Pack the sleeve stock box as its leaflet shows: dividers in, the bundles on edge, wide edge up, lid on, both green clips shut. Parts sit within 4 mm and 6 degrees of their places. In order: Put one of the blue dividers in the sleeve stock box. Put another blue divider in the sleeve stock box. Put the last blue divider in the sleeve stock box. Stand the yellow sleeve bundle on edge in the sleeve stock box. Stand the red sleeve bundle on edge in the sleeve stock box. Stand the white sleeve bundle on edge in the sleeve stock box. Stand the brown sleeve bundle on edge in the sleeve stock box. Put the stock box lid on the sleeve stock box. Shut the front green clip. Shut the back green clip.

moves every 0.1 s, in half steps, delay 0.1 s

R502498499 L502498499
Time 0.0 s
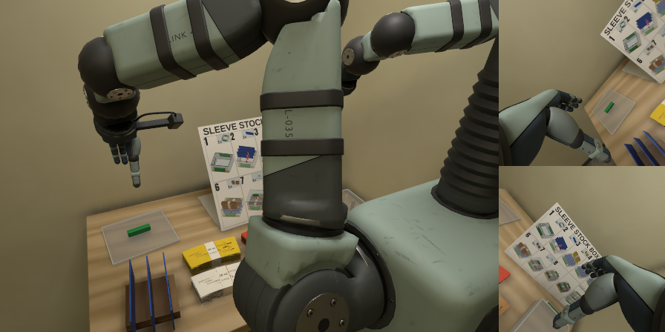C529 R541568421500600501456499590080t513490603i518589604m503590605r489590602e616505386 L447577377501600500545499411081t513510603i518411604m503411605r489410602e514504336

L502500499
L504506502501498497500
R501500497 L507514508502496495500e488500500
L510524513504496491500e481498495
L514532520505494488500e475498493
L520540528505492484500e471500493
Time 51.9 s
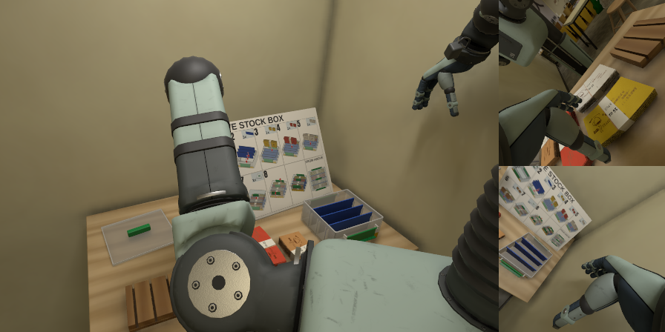C529 R603552411513598486475517595080t513490603i518589604m503590605r489590602e611512327 L490633394500600500456500590081t512511603i518411604m504410605r490410602e480533368

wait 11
R487504489513498502500t500502501i500498501m500498500r500498500 L504516495t500493501i500506501m500503500r500502500
R469510481525496504500t500506501i500494501m500494500r500494500 L506534494t500491501i500509501m500505500r500505500
R439514466538494506500t500509501i500491501m500491500r500491500 L505544493500502500500t500491501r500505500
R415518456548492507500t500510500i500490500m500489500r500490500e581500456 L504544495t500494500i500506500m500505500r500505500
R399520452551490508500t500510500i500490500m500489500r500489500e562506467 L501534497t500494500i500506500m500505500r500505500
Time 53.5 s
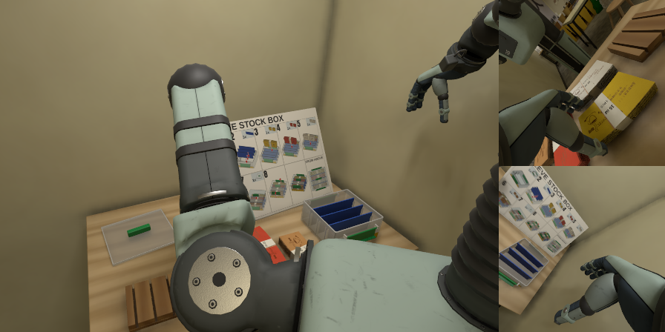C529 R595554408511599506472498596072t513497605i518581606m503583605r490583602e626510317 L490640393500600499457501590072t512502604i518420605m504415605r490415602e481539371

R398526454551490508500t500503500i500499500m500499500r500494500 L499522498t500494500i500506500m500505500r500505500
R399534460548490507500t500510500i500495500m500497500r500495500 L501510497t500494500i500506500m500505500r500505500
R407538465546490508500t500503500i500498500m500498500r500499500 Lt500498500i500501500m500505500r500505500
R420542476541492507500t500504500i500499500m500498500r500498500 L502500499m499505500r500505500
R436542488536494507500t500511500i500494500m500495500 Lm499505500r500505500
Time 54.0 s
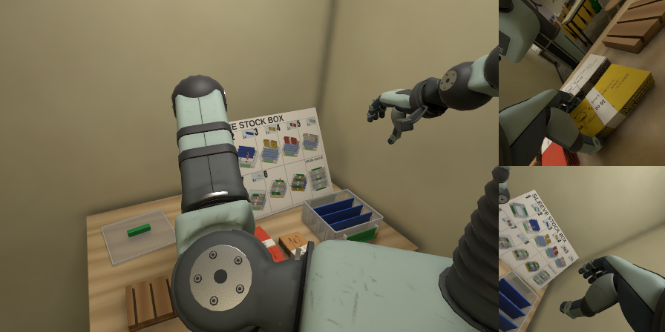C529 R569562400504588548465456583054t513507604i518573605m503575605r490574602e627510317 L490645393500600500457500590061t512497604i518425605m504422605r490423602e481541372

R456540500528494505500t500499500i500498500m500497500 Lm500505500r500505500
R476534507520496503500t500504500i500497500 Lt500497500i500502500m501500500r499500500
R492522509513498502500t500494500i500502500e482508522 Lt500489501i500506501m500501500r500501500
R498512505e489504513 L501496497t501481499i500510500m500503499r500502500
R501504502e498504508 L501486497t501476498i499512500m500506499
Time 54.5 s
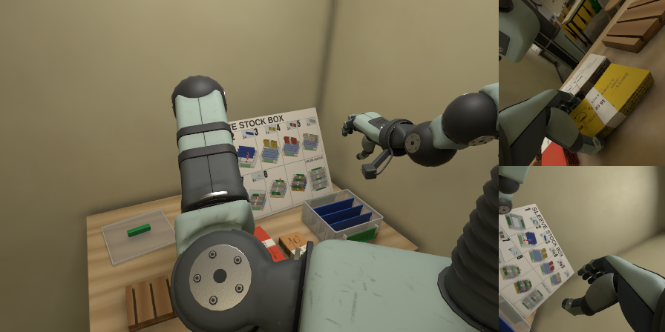C529 R560570402500577564464440571049t513510605i518571606m503572605r490573602e620512323 L490645394500600500457500590059t513496604i518425605m503425605r489425602e481541372

L501474497500496500500t501478498i499513500r500504500
L504460500498480504500m500507500
L506452503492462507500t500479498i500513499
L513450511490446510500m500506500
L518454515488438511500
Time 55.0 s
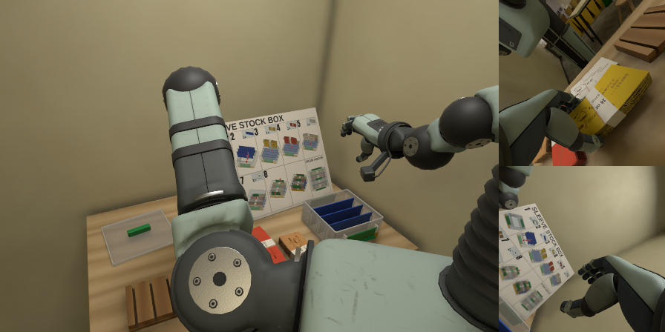C529 R560570403500577564463440571052t513507605i518572606m503572605r490573602e620512324 L491636394497600496441501581057t513495605i518426605m503426605r489426602e475536368

L523458517487434514500
L529462518486432515500
L534464520486432515500
L537464520486432515500
L539464519484434516500e477504488
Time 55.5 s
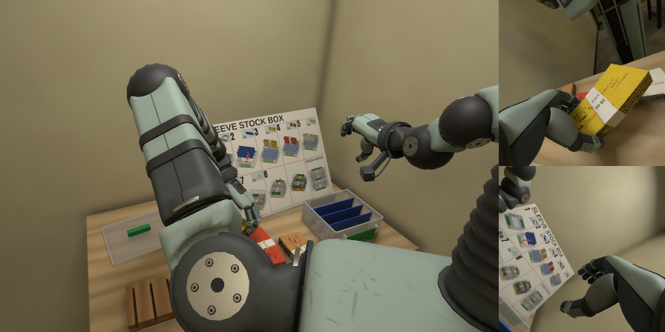C529 R560570403500577564463440571052t513507605i518572606m503572605r490573602e620512324 L498627399490598481406497533057t513495605i518426605m503426605r489426602e465535363

L543464519482434517500e483502491
L546462520483434519500e493498495
L550460520483434519500
L555458520480436518500
L557456519478436517500
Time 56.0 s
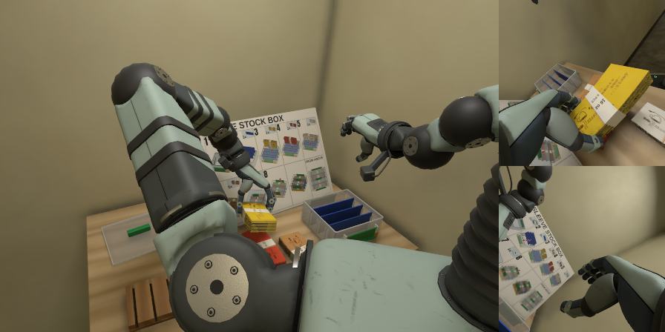C529 R560570403500577564463440571052t513507605i518572606m503572605r490573602e620512324 L509617404492591460404482477056t513495605i518426605m503426605r489426602e464534361

L561454518478438517500
L563454517477438520500
L567452517475440521500
L570448518474440519500
L573446516473442518500t499478498r501504500
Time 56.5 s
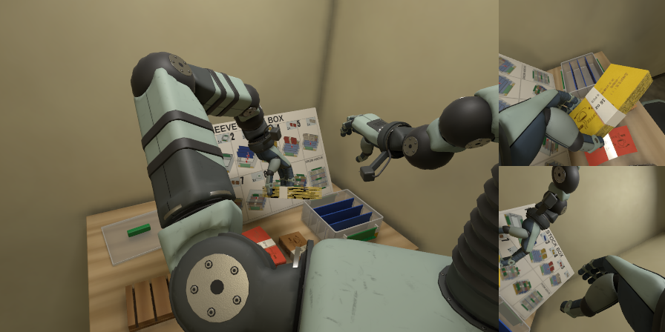C529 R560570403500577564463440571052t513507605i518572606m503572605r490573602e620512324 L526605408504580441434457438056t513495605i518426605m503426605r489426602e475530364

L572444514473442518500
L573444511473444518500
L570446511473448518500
L564452507474452515500
L551460505477458513500
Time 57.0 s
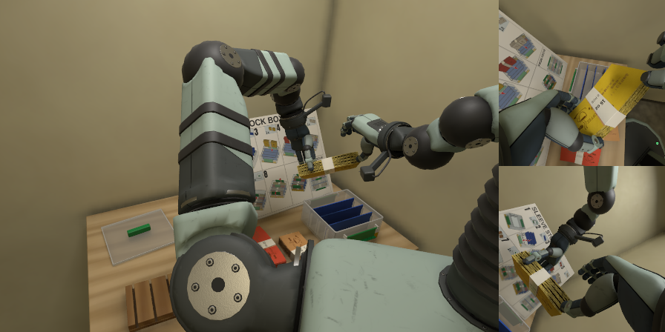C529 R560570403500577564464440571052t513507605i518572606m503572605r490573602e620512324 L545591412524567430478433429057t512495605i518426605m503426605r490426602e494527366

L536470503483468510500
L521482500488476507500
L508492498491484505500
L502496496
L501498497498498501500
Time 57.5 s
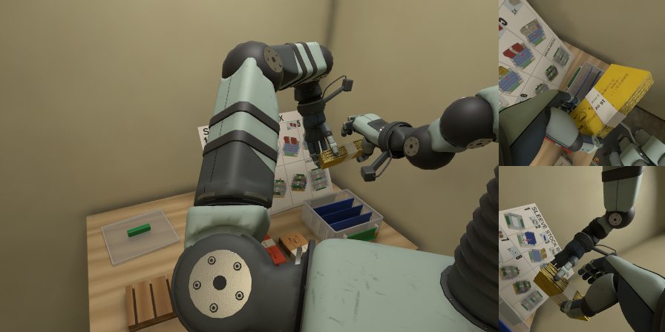C529 R560570403500577564464440571052t513507605i518572606m503572605r490573602e620512324 L552586413536560429499424435057t512495605i518426605m503426605r490426602e503527366

hold
hold
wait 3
R499498498 L498500497
hold
hold
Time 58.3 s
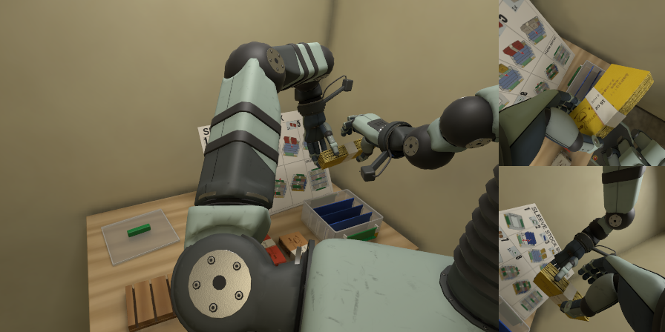C529 R560570403500577564464440571052t513507605i518572606m503572605r490573602e620512324 L552586413536560429500423436057t512495605i518426605m503426605r490426602e503528366

hold
R507502512504500500500t500503500i500497500m500496500r500497500
R512506530507502501500t500504500i500496500m500495500r500495500
R513516534t500504500i500496500m500495500r500495500
R505524529t500504500i500495500m500495500r500495500 Lt501478498i500512500
R499522519t500504500i500495500m500495500r500495500
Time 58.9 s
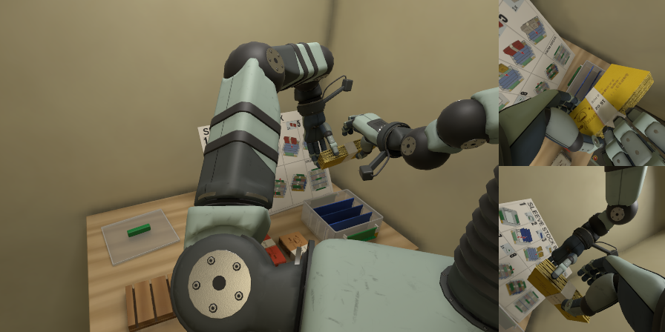C529 R562573409500575567464438570045t513510605i518568606m503567605r490568602e621516328 L552586413536560429500423436057t512495605i518426605m503426605r490426602e503528366

R499514510t500504500i500495500m500495500r500495500
R499506503t500504500i500494500m500495500r500495500
Rt500504500i500494500m500495500r500495500
Rt500505500i500494500m500495500r500495500
Rt500505500i500494500m500495500r500495500
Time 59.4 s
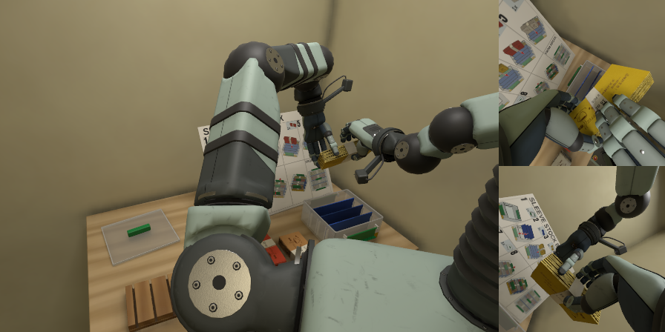C529 R562576411500575567464438570031t513516605i518560606m504559605r490560602e621517330 L552586413536560429500423436057t512495605i518426605m503426605r490426602e503527366

Rt500505500i500494500m500495500r500495500
Rt500502500i500494500m500495500r500495500
Rt500503499i500498499m500499499r500494500
Rt500508498i500497499m500499499r500494500
Rt500513497i500495498m500499499r500498499
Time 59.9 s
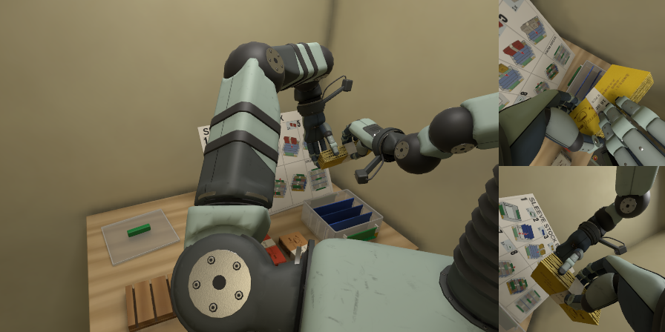C529 R562576411500575567464438570024t513517605i518554606m503554606r490554602e621517330 L552586413536560429500423436057t512495605i518426605m503426605r490426602e503528366

Rt501515497i500494498m500498499r500497499
Lt501484499i500509500m500504500r500503500
Rt500513497r500497499 L499498498t500494500i500503500m500501500r500501500
Lt500501500i500499500m500499500r500499500
L499496498
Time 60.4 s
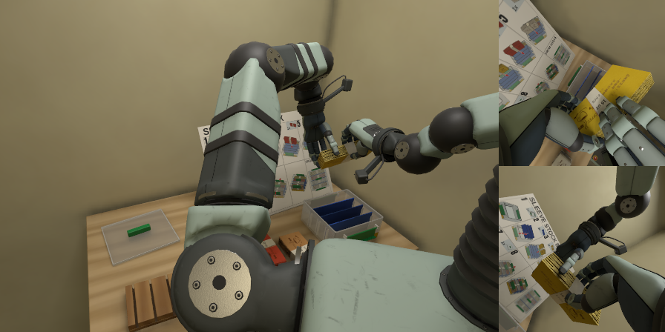C529 R562576411500575567464438570023t513519605i518554605m503555605r489554603e621517330 L552585413536560429500423436058t513496604i518426605m503425605r490425602e503528366

L499496498i500499500m500499500r500499500
L499496498t499500500i500499500m500499500r500499500
L498496501t500502500i500497500m500497500r500497500
L493488508t500507500i500493500m500494500r500494500
L489480520t500510500i500491500m500491500r500491500
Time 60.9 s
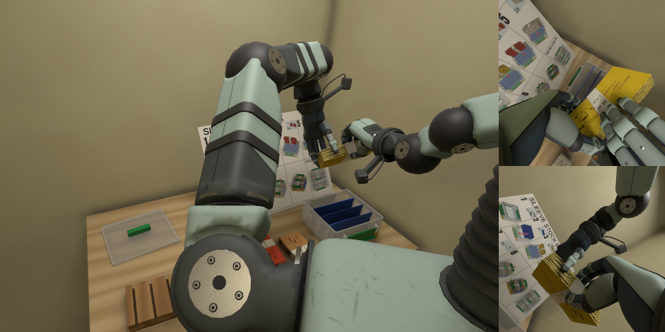C529 R562576411500575567464438570022t513519604i518555605m503555605r489554602e621517330 L551585414536560429500423436064t512499604i518422605m503422605r490423602e504527366

L480470534500498500500t500510499i500490499m500489500r500492500
R500500500 L472462544503502498500t500507499r500492500
R500510512488498500500 L458472540517520497500
R501524527473496497500 L444492527533538497500
R503546549457494497500 L437522506541546495500r500499500
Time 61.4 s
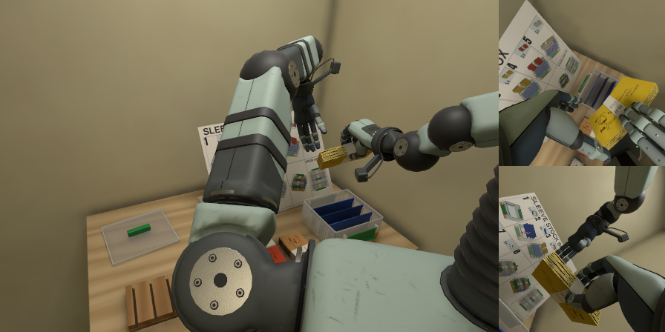C529 R562579414500580560463445575022t513519604i518555605m503555605r489554602e621518331 L542579424528567432490431428081t512510603i518411604m503411605r490411602e506529367

R502566568447492496500 L437546483543546494500
R501580580444490495500 L441564469543548494500
R502582577447492496500 L444570463541548495500
R504580564454492496500 L449576458541548495500
R504574548461494497500 L449580455539546496500e403516475
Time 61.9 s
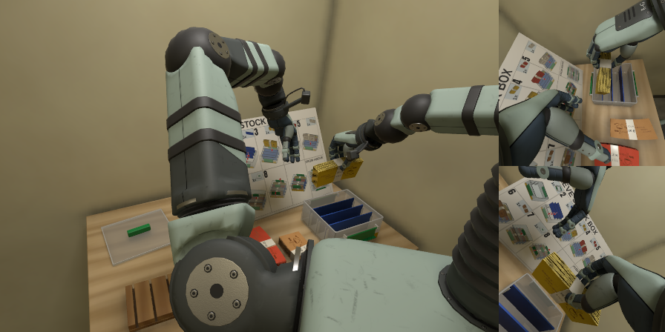C529 R563597430500598520457482589022t513519604i518555605m503555605r489554602e614530342 L528593420509586450457459420081t512511603i518411604m503410605r490410602e483523361

R503560530474496499500 L450582452536546495500
R503546517483498498500 L452584451536546495500
R504530507490498499500 L455586454536544495500
R502516499 L460586458535542496500
R503506498 L466582464530538497500
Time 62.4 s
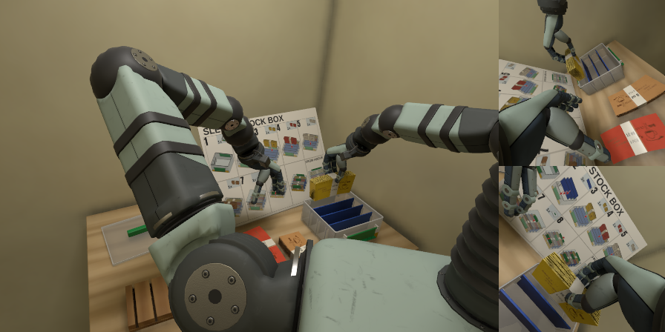C529 R563611436501600501454500589022t513519604i518555605m503555605r489554602e603545351 L514618409500599483423489437081t512511603i518411604m503410605r490410602e457531354

L473574469526534497500
L480560477520526498500
L489544485513518499500
L496528493507510501500
L500516496504506500500
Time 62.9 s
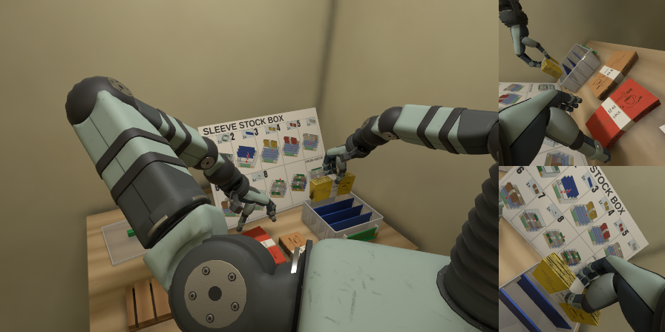C529 R564611436501600501454500589022t513519604i518555605m503555605r489554602e603545351 L509632404500600498411500454081t512511603i518411604m503410605r490410602e450538353

L501506497
Rt498512497r501497499
hold
hold
hold
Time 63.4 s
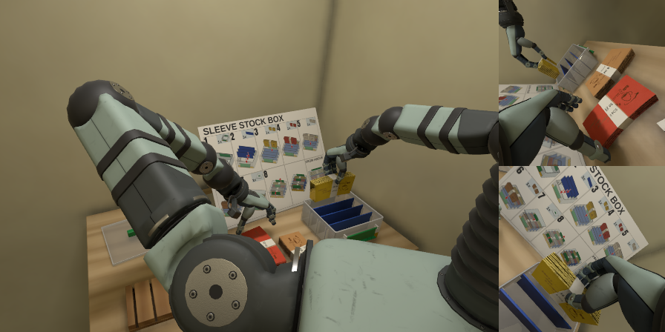C529 R564611436501600501454500589022t513519604i518554605m503555605r490554602e603545351 L509633404501600499411500455081t512511603i518411604m503410605r490410602e450540354

hold
R502498496 L502496499
R504498495
hold
R502498496
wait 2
R503498501500504500500
